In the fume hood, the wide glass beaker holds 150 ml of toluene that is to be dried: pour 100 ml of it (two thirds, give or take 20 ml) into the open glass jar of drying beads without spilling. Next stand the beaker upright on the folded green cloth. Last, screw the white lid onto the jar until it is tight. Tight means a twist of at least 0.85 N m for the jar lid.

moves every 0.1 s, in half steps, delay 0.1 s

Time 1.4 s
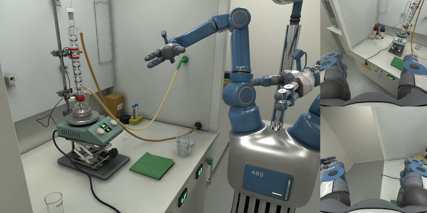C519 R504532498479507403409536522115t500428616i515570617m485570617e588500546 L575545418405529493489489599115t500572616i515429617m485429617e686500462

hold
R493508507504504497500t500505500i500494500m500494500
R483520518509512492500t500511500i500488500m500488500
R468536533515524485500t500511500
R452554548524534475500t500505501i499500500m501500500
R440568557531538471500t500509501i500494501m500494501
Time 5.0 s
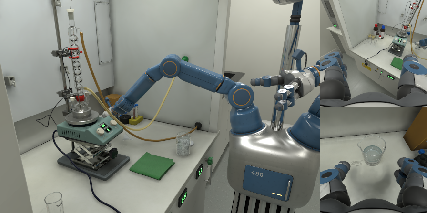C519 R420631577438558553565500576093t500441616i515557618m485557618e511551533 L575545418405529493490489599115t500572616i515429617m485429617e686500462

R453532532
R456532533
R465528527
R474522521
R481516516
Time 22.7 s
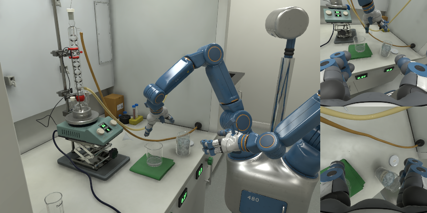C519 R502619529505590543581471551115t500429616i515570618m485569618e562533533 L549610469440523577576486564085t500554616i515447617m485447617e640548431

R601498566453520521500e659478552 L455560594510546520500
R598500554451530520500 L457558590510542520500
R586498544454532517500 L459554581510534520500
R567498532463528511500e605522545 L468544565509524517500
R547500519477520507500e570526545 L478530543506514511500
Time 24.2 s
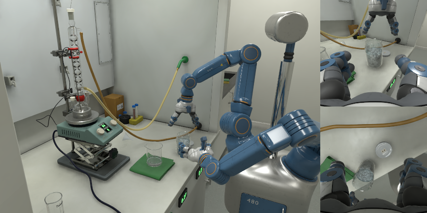C519 R529626545491600497595509530115t500429616i515570618m485569618e605542550 L536635495471503596596500529085t500554616i515447617m485447617e608582430

R500542500e500540500 L500542500e500542498
R500530500e504540499 L500532500e502534502
R500514502e504522499
Re502504500
hold
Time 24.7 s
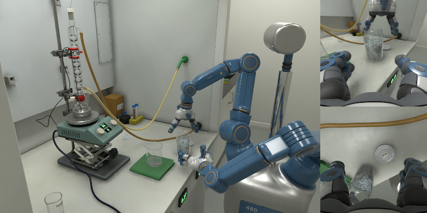C519 R529633545491600497595509530115t500429616i515570618m485569618e606549550 L536641495471503596596500529085t500554616i515447617m485447617e609589430

hold
L500502500
Rt500500499i500505497m500505498
Rt500504501m500506497
Rt500524506
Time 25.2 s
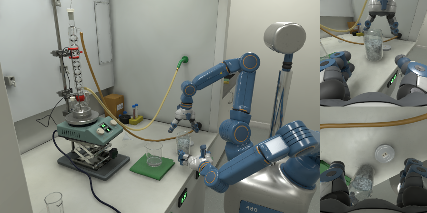C519 R529633545491600497595509530115t500430616i515572616m485572617e606549550 L536641495471503596596500529085t500554616i515447617m485447617e609589430

Rt500524506
Rt500524504i500502499
Rt500524500
Rt500524498
Rt500523496
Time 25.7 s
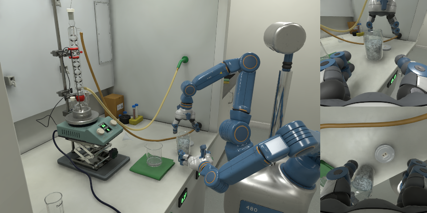C519 R529633545491600497595509530090t500463621i515575615m485575615e605549550 L536641495471503596596500529085t500554616i515447617m485447617e609589430

Rt500521495
hold
hold
hold
hold
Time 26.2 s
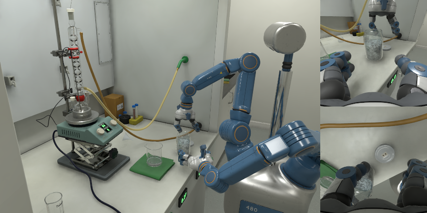C519 R529633545491600497595509530070t500483617i515575615m485575615e605549550 L536641495471503596596500529085t500554616i515447617m485447617e609589430

R500510500
R500524500e491504514
R500542498e480504520
R498554498e469498510
R498554500
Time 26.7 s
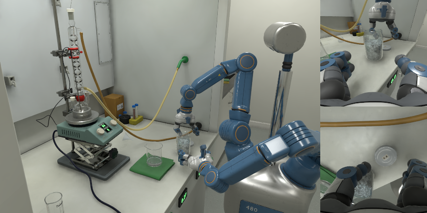C519 R529641545492600497595509530069t500483616i515575615m485575615e601549553 L536641495471503596596500529085t500554616i515447617m485447617e609589430

R500546500
R502534500
R500524500
R500516500
R500512500
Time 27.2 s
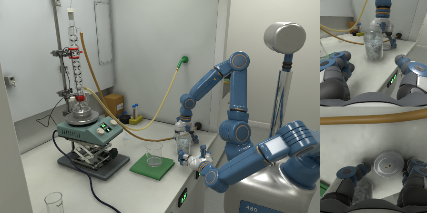C519 R529651544491600497595509530069t500483616i515575615m485575615e594548552 L536641495471503596596500529085t500554616i515447617m485447617e609589430

hold
Rm499500500
hold
Ri500499501m498499500
Rt500504500i500491503m500492503
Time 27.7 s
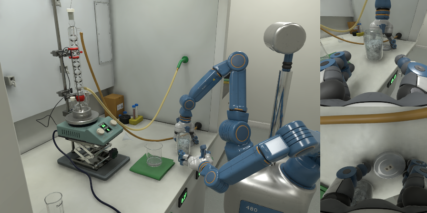C519 R529651544492600498595508530069t500483616i515575614m485575615e593548552 L536641495471503596596500529085t500554616i515447617m485447617e609589430

Rt500506500i500489503m500489503
R500502500
Rt500506499i500491502m500491502
Ri500491502m500491502
Rt500501499i500496502m500491502
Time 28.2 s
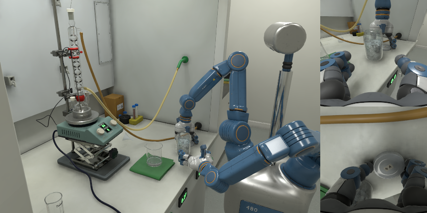C519 R529651545493600498595507530059t500489617i515570615m485570615e593548552 L536641495471503596596500529085t500554616i515447617m485447617e609589430

R498504500499502504500t500504497i500493503m500493503
Rt500511493i500486505m500487505
Rt500517487i500479505m500480505
Rt500516488i500478505m500478505
Rt500510492i500482504m500482504
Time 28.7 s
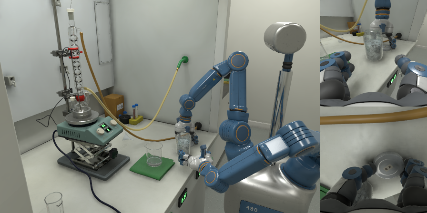C519 R530651545493600498595507530050t500495613i515568617m485568617e593548552 L536641495471503596596500529085t500554616i515447617m485447617e609589430

Ri500482504m500482504
Rt500510492
Ri500481504m501481504
hold
R496504499t500511491i500480504m501480504
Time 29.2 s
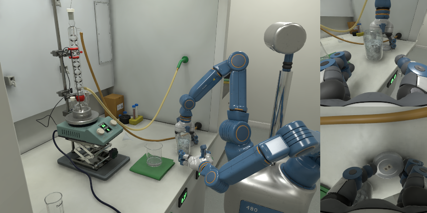C519 R530651545493600498595507530050t500495613i515567617m484567617e593548551 L536641495471503596596500529085t500554616i515447617m485447617e609589430

R496500499
R496492499t500512490m501480504
R498478500
R500462502t500515488m502483503
R502440500500500498500
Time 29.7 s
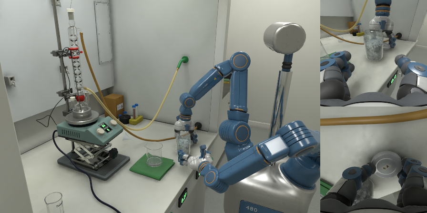C519 R529646545491600498595509529048t500493614i515564618m484564618e598549553 L536641495471503596596500529085t500554616i515447617m485447617e609589430

R500422500501500496500
R498414500502500491500t500516486m502485502
R499412496504500489500e509498492
R492422479504500489500
R484438458502500489500
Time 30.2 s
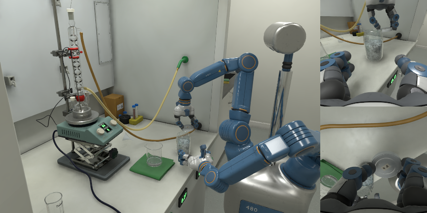C519 R528623543499600500596501529048t500493615i515563618m484563618e603549552 L536641495471503596596500529085t500554616i515447617m485447617e609589430

R475464438
R471488424
R473502426
R477508437
R483508456
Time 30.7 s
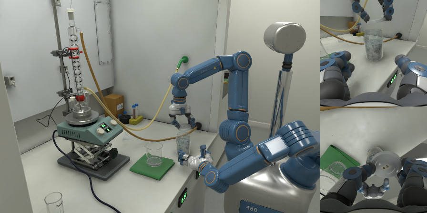C519 R521620524502600501596498529048t500493615i515563618m484563618e591547548 L536641495471503596596500529085t500554616i515447617m485447617e609589430

R490506471
Rt500517486i499484503m503485503
R499500496
hold
hold
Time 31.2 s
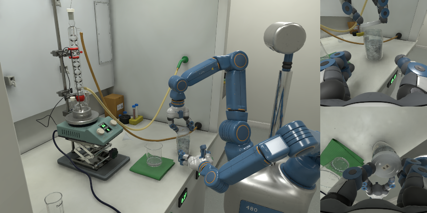C519 R520620520502600501596498530048t500493615i515564618m484564618e589546547 L536641495471503596596500529085t500554616i515447617m485447617e609589430

R500508502
R498514502 Lt500497500i500503500m500503500
R498514502 Lt500499500i500502500m500502500
R500512502 Lt500496500i500503500m500503500
R504508501 Lt500499500i500501500m500501500
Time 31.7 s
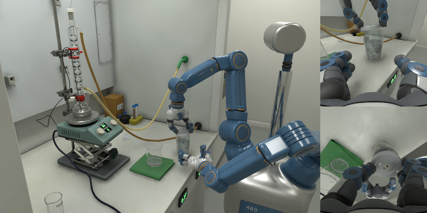C519 R520624521502600500596498530048t500493615i515564618m484564618e588546547 L536641495471503596596500529082t500553616i515448617m485448617e609589430

R509504502 L500500502t500500499
R511502504498500502500i498484502m504484502 L498500511t500501500
R511500504497500507500 L494502524
R509500504498500511500 L489504539
R505500503497500515500 L484504552
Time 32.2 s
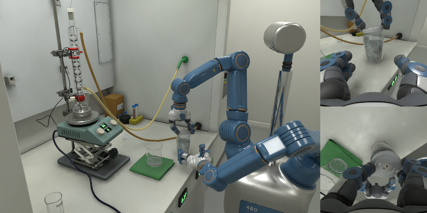C519 R522624521497600499596503529048t500493615i515563618m484563618e592547549 L534642500471503596596500529082t500553616i515449617m485449617e607590432

R502502502495500515500e526510519 L481504561
R500504500496502511500 L480506565
R498506502499514504500e503508514 L480506565
R497504505500526502500t500516487i500482503m501482503e496506511 L481506561
R495506507500532500500 L484506552
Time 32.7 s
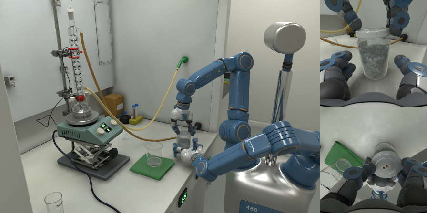C519 R522624522488599498597513520047t500493615i516563618m484563618e596549553 L529644518472503596596500528082t500553616i515449617m485449617e599594440

R498506509500536498500 L487504545
R500506510500536498500 L490504534
R500506510500534500500 L491502526
R500506508500534500500 L492500520
R502506508502532500500 L495500515
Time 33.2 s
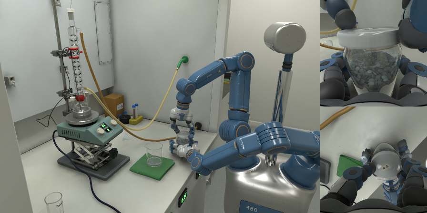C519 R522624524488599501598512487047t500493615i516563618m484563618e597547549 L526644527471503596596500529082t500553616i515449617m485449617e596596445

R502506508502520500500 L498502511
R501506504500508500500
hold
L500500500
hold
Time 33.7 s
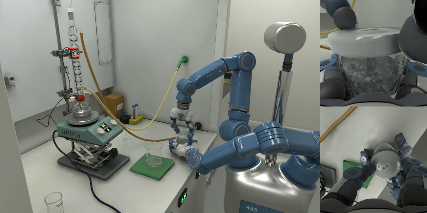C519 R522624524488599503597513478047t500493615i516563618m484563618e598547548 L526645528471503596596500529082t500553616i515449617m485449617e595596445

hold
hold
hold
hold
hold
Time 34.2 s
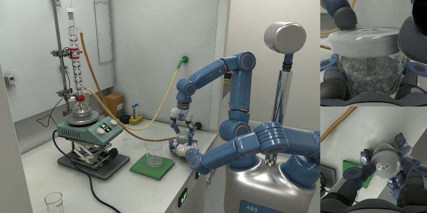C519 R522624524488599502597512478047t500493615i516563618m483562618e598547548 L526645528471503596596500529082t500553616i515449617m485449617e595596445

hold
hold
hold
hold
R498504502t500511491i499484502m501484502 Lt500495500i500505500m500505500
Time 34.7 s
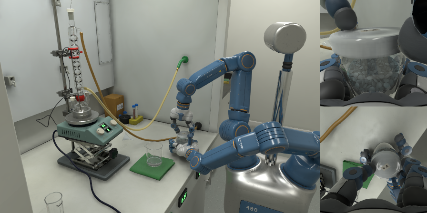C519 R522624524488599503597512478047t500493615i516562618m483562618e598547548 L526645528471503596596500529082t500553616i515449617m485449617e595596445

Rt500492500i499486501m501486501
R498502502t500471504i499489500m501488500 Li500505500m500505500
R498498502t500456501i499491499m501490499 Lt500495500i500505500m500505500
R500492502t500458498i499494499m502494499 Lt500495500i500505500m500505500
R504486499500496500500i500497499m502497499 Lt500495500i500505500m500505500
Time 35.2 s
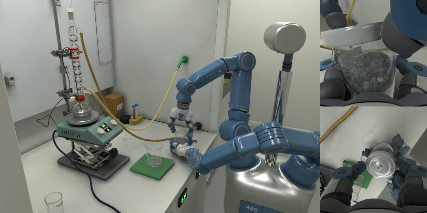C519 R522624524488599503597512478070t500459618i515552618m484552618e598547548 L526645528471503596596500529069t500547616i515455617m485455617e595596445

R509490496501472496500t500487497i500499499 Lt500495500i500505500m500505500
R513498495502446491500t500496499m501498499 Lt500495500i500505500m500505500
R515500495502428487500 Lt500495500i500505500m500505500
R519500494502420487500m500500499 Lt500495500i500505500m500505500
R517500495502428489500m499502500 Lt500495500i500505500m500505500
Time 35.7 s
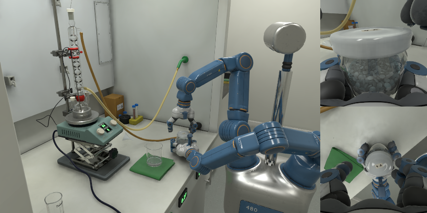C519 R526623523495600500595504530081t500446616i515551617m485550617e596550556 L526645528471503596596500529057t500540616i515461617m485461617e595596445

R513502495502444491500t500501500 Lt500495500i500505500m500505500
R506500497501470494500 Lt500499500i500505500m500505500
R502500500 Lt500501500i500505500m500505500
R500500500500500500500 Lt500501500i500505500m500505500
Li500505500m500505500
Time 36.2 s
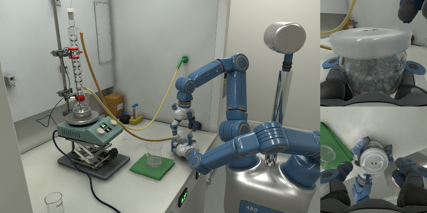C519 R528623522500600500584500554082t500447616i515551617m485551617e594551559 L526645528471503596596500529048t500539616i515467617m485467617e595596445

Re504496491 Li500505500m500505500
Re508490478 Li500505500m500505500
Re512486469 Li500500499m500503500
Re513484463 Lt500492498i500504498m500505498
Re513484463 Lt500485495i500510496m500510496
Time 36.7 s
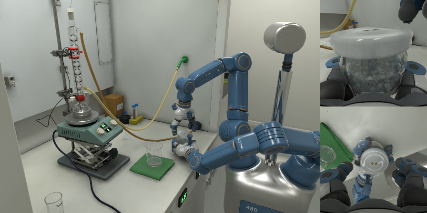C519 R528623522500600500585500553082t500447616i515551617m485551617e596549552 L526645528471503596596500529044t500538616i515471617m485471618e595596445

Re510488467 Lt500480492i500514494m500514493
Lm500514494
Lt500484494i500514495m500514494
hold
hold
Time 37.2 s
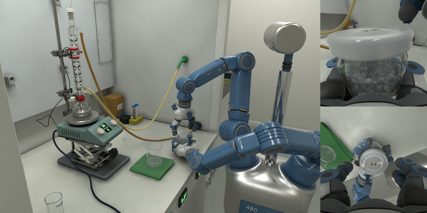C519 R528623522500600500585500553082t500447616i515551617m485551617e597547548 L526645528471503596596500529036t500533614i515474616m485474616e595596445

R502502502500478500500t500502500i500498500m500498500e494508522
R502506500500456500500t500506501i500495501m500495501
R500508500500442500500t500503500i500498500m500498500
R500510500500434500500t500507500i500494500m500494500
R500512500500432500500t500499500i500499500m500499500
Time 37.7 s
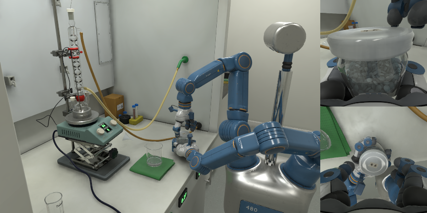C519 R528625522500600500555500583075t500451616i515548617m485548617e595550555 L526645528471503596596500529036t500533614i515474616m485474616e595596445

R502514500500436500500t500499500i500501500
R502514500500456500500i500502500m500502500
R500512500500478500500
R500508500500492500500m500501500
hold
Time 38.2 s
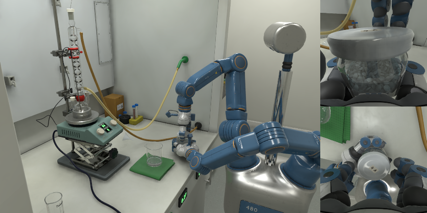C519 R528628522500600500523500597075t500450616i515548617m485548617e592551559 L526645528471503596596500529036t500533614i515474616m485474616e595596445

hold
hold
Rt500505500i500495500m500495500
hold
Rt500505500i500495500m500495500
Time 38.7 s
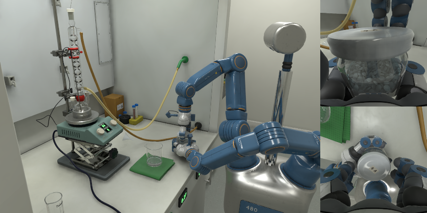C519 R528628522500600500523500597071t500453616i515546617m485546617e592551559 L526645528471503596596500529036t500533614i515474616m485474616e595596445

Rt500505500i500495500m500495500
Rt500505500i500495500m500495500
Rt500505500i500495500m500495500
Rt500502500i500495500m500495500
Rt500499500i500498500m500495500
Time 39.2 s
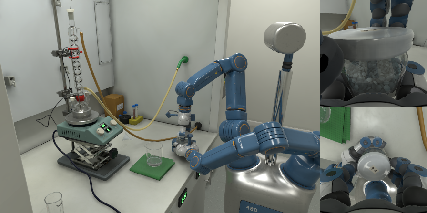C519 R528628522500600500523500597060t500458616i515541617m485541617e592551559 L526645528471503596596500529036t500533614i515474616m485474616e595596445

Rt500504500i500497500m500497500
Rt500513497i500492498m500492498
Rt500520494i500486497m500487497
Rt500521493i500485496m501485496
R500500502500518500500t500520494i499483496m501484496
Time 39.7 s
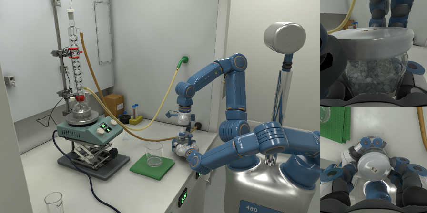C519 R528628522500600500523500597057t500460615i516540617m484539617e592551559 L526645528471504596596500529036t500533614i515474616m485474616e595596445

R500498500500552500500m501483496
R500498500500576500500
R500498500500582500500
R500498500500582500500
R500498500500582500500
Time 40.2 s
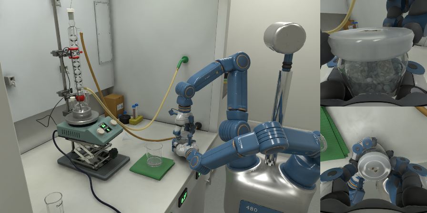C519 R528628522500600500578499563056t500460615i516539617m484539617e594548552 L526645528472504596596500529036t500533614i515474616m485474616e595596445

R500498500500582502500e507494482
R500498500500582502500e503498495
R498498502498572500500i494484496e502500500
R498498502498554500500
R498498502500544500500i489485496e503498495
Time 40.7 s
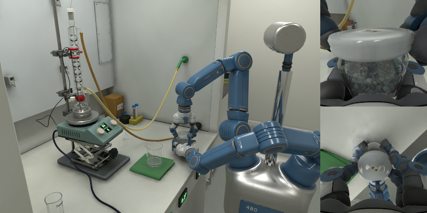C519 R528628522500600500600500502056t500461615i522538617m488539617e595547549 L526645528473504596596500527035t500533614i515475616m485475616e595596446

R500498502500542502500e500500502
R500498502500542502500i487485496m497482495
R500498502500542500500e502500498
R500498500500534500500i484486496
hold
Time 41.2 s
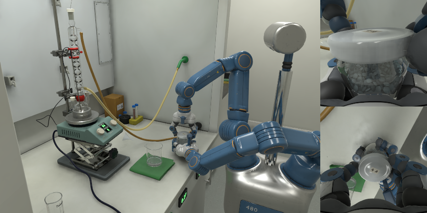C519 R528628522500600500595500470055t500461615i522535617m488541617e595547549 L526645527474503596596499526035t500533614i515476616m485475616e595596446

R499498496500508500500
Ri485489497m497479495
hold
R497498496500512502500i484489496
R497498496500522502500e500502502
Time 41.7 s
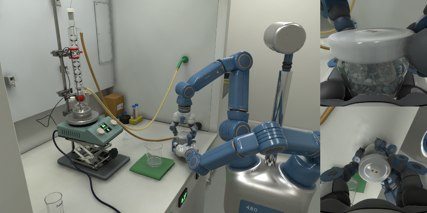C519 R528628522500600501594500467055t500461615i521535617m488542618e595547549 L526645527474503596596499526035t500533614i515476616m485475616e595597446

R499498496498524500500
R497498496
Lt500486496i499512494m500513494
Ri485490496m494478494
hold
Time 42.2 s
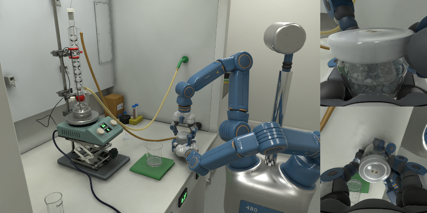C519 R528628522501600500591499459055t500461615i519535617m489542618e595547549 L526645527474503596597499526035t500533614i515476616m485475616e595597446

R497498496500500502500t500510498i495494499m498488498
R497498496500494502500t500499500i501500500m500499500
R497498494500490500500i500501500m500501500
R497498496500490500500t500499500i499501500m500501500
R497500496498490502500t500499500i498502500m499502500
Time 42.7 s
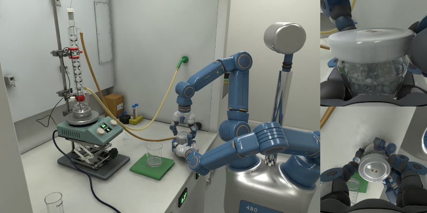C519 R528628522501600501594500466059t500459616i521537617m490544618e594548550 L526645527472503596596499528035t500533614i515476616m485475616e595596445

R500500498498492502500t500498500i498502500m499502500
R500500498500476500500t500491500i497512500m497508500
R500500500500444500500t500488500i495514500m496508500
R500500500500424500500t500491500i495514500m496505500
R502500502500418500500t500496500i496506500m497501500
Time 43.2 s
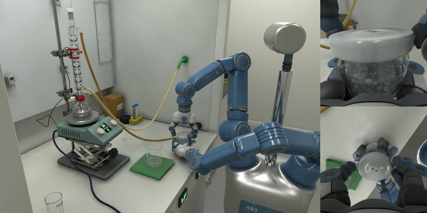C519 R527628522500600500600500503078t500449616i517549617m487551618e593550555 L526645527471503596596500529035t500533614i515476616m485475616e595596445

R502500500500436500500i498501500
R500500500500470500500
hold
hold
Rt500503500i500497500m500498499
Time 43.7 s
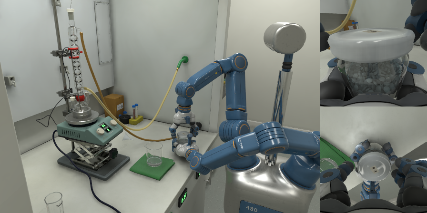C519 R528628522500600500595500532079t500449616i515550617m485550618e592551558 L526645528471503596596500529035t500533614i515476616m485475616e595596445

Rt500505500i500495500m500496499
Rt500505500i500495500
Rt500505500i500495500m500495500
Rt500505500i500495500m500495500
Rt500505500i500495500m500495500
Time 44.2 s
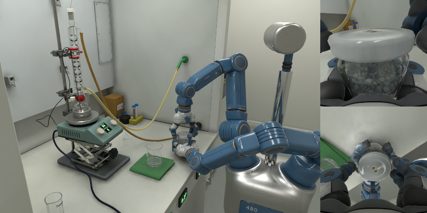C519 R528628522500600500595500532068t500454616i515545617m485545617e592551558 L526645528471503596596500529035t500533614i515476616m485475616e595596445

Rt500505500i500495500m500495500
Rt500505500i500495500m500495500
Rt500505500i500495500m500495500
Rt500503500i500497500m500498500
Rt500511498i500492499m500492499
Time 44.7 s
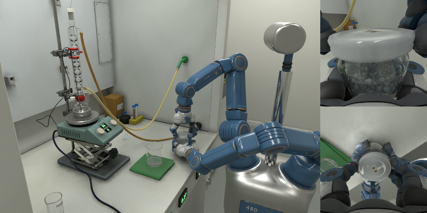C519 R528628522500600500595500532060t500458616i515541618m485542617e592551558 L526645528471503596596500529035t500533614i515476616m485475616e595596445

Rt500518495i500486497m500486497
R500500500500502500500t500520494i500484496m500484497
R500498500500516500500t500520493i500482495m500482496
R500498498500530500500
R500498498500536500500i498483496
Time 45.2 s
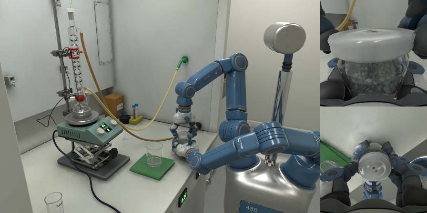C519 R527628522500600500598500521057t500461616i519539617m487541617e592551557 L526645528472503596596500528035t500533614i515476616m485475616e595596445

R500496500500538500500i495485496m497481496
R500498500500538500500
R498498500500536500500i491487496m495480495
R500496500500526500500i486486496
Ri483487496m498482495
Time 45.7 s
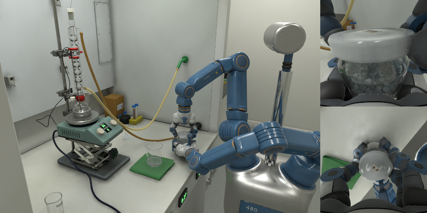C519 R527628522500600500600500493054t500462615i525536616m487541617e593549554 L526645528474503596597500526034t500533614i515476616m485475616e595596446

hold
Ri481487496m499482495
R500496500500504500500t500514496i486490498m499486497 Lt500489497i500509496m499510495
R500496500500490500500t500505499i497496499m500495499 Lt500496499i500503499m500504499
R500496500500478500500t500499500i501500500m501500500 Lt500501500i500499500m500499500
